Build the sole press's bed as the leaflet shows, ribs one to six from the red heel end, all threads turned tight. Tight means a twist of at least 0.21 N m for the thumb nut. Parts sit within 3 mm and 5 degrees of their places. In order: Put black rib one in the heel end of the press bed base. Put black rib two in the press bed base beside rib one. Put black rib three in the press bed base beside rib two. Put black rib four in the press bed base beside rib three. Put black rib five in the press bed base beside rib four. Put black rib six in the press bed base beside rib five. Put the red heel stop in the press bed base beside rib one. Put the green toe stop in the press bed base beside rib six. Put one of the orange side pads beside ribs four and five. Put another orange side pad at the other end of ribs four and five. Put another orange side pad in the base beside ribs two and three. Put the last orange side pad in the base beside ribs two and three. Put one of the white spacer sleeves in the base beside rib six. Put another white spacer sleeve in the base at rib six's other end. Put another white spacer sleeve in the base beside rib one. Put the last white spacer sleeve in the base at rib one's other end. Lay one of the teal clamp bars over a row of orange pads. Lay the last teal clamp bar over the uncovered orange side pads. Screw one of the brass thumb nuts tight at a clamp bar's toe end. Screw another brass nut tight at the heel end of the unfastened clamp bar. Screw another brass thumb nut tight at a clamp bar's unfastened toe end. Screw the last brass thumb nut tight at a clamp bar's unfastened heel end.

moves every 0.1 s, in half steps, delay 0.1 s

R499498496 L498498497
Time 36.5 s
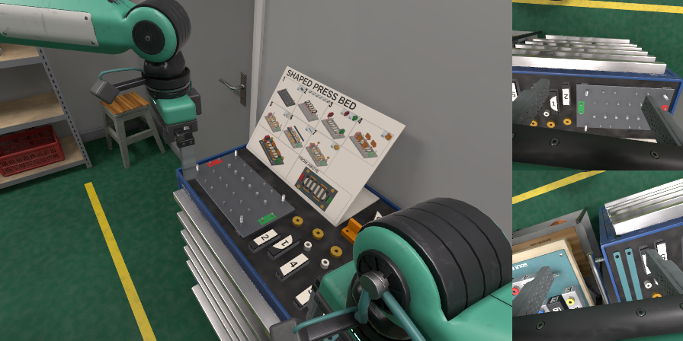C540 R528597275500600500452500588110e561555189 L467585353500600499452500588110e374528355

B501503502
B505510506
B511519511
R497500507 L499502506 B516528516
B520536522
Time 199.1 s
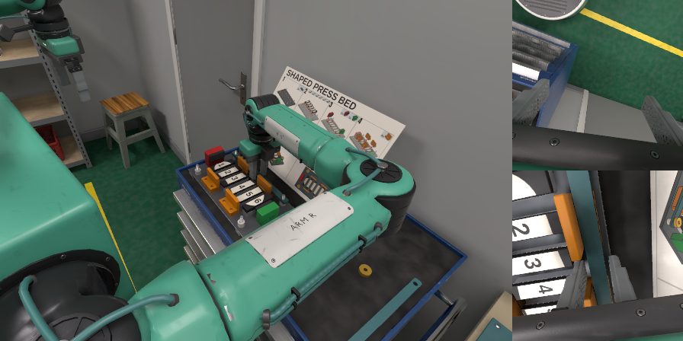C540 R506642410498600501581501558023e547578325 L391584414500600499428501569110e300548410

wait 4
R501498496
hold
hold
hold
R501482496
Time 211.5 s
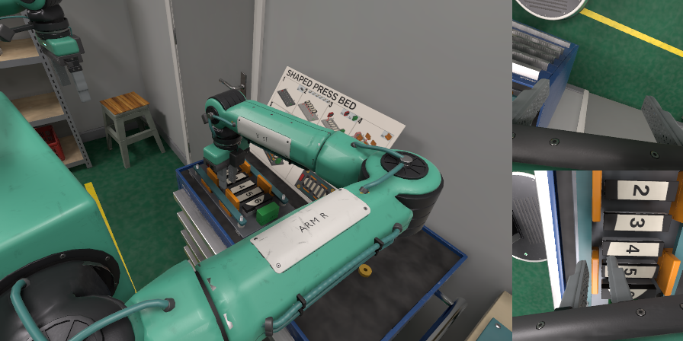C540 R488631387499600501563500578022e551570318 L391584414500600499428501569110e301548410

R599500463500416500504
R599500463500416500500e531502427
R596498463500416500500e528496425
R598500461501416498500
R594508464501420498510
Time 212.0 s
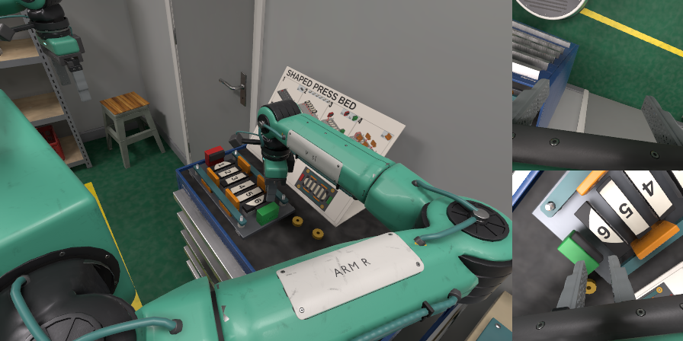C540 R515631377498600500488500599026e562571296 L391584414500600499428501569110e300548411

R571532473500438500500
R544556481500460500500
R521550490500480500500
R507532497
R499516497
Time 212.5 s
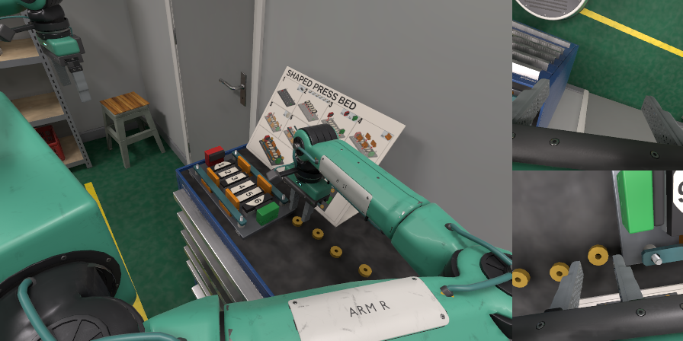C540 R532640371499600500442499581036e565577284 L392584414500600499428500569110e300548411

hold
hold
hold
R500514500499500497500
R500528500
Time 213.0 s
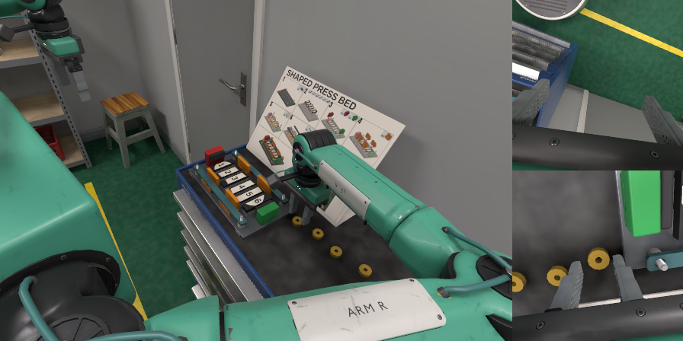C540 R532642371499600500442499581036e565578284 L391584414500600499428500569110e301548411

R499528497
R499520497
R499510497
hold
hold
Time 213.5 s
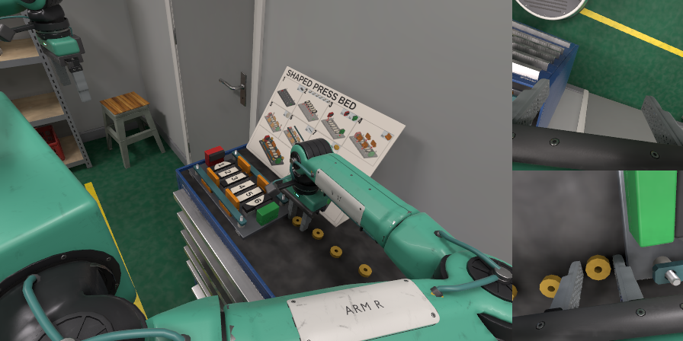C540 R532649371500600500442500581036e565581285 L391584414500600499428500569110e300548411

R499498497500500500480
hold
hold
hold
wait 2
R499484497
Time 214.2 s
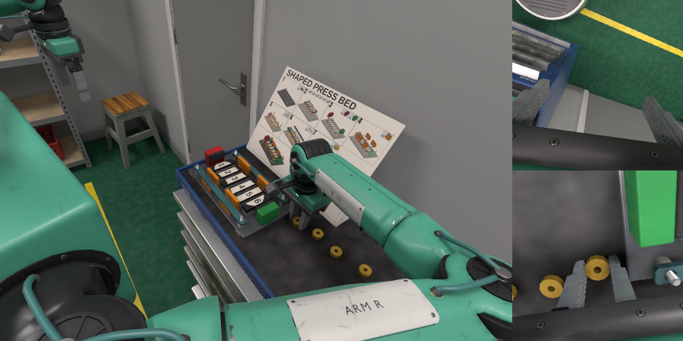C540 R532649371500600499442500581027e565581285 L391584414500600499428500569110e300548411

R498464496500498500500
R491434496500490500500
R482416495500478500500
R458428491500454500500e497464512
R433452489502430501500e495474518
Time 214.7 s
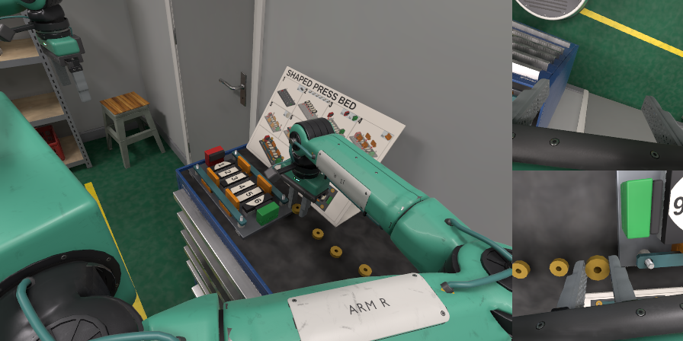C540 R527632370500600500427500568027e565573285 L391584414500600499428500569110e300548411

R422478487501418503500e495488523
R421494486499414502500
R421498486500412500500
R421500486499414502500
R424506488499418502500
